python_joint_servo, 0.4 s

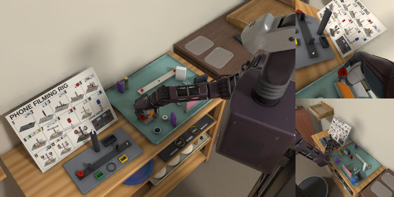R joints 16 32 -37 89 16 -51 31, 493 -173 101, 0 0 -100, 99 11 0, 11, tips 12 23 104, 13 56 105, 6 37 53, -8 35 47, -18 35 43. Torso joints 833. Base. Camera 80 535 1184, 31 -57 -76, -88 -47 -1
arm.servo_j([0.277, 0.552, -0.643, 1.551, 0.286, -0.893, 0.544])
arm.gripper.move(0.011)
arm.move_thumb(0.012, 0.023, 0.104)
arm.move_index(0.013, 0.056, 0.105)
arm.move_middle(0.006, 0.037, 0.053)
arm.move_ring(-0.008, 0.035, 0.047)
arm.move_little(-0.018, 0.035, 0.043)
torso.move(0.833)
base.move(0.000, 0.000, 0.000)

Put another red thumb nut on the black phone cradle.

arm.servo_j([0.405, 0.352, -0.794, 1.326, 0.311, -0.797, 0.373])
arm.gripper.move(0.000)
arm.move_thumb(0.015, 0.040, 0.099)
arm.move_index(0.016, 0.039, 0.100)
arm.move_ring(-0.008, 0.035, 0.048)
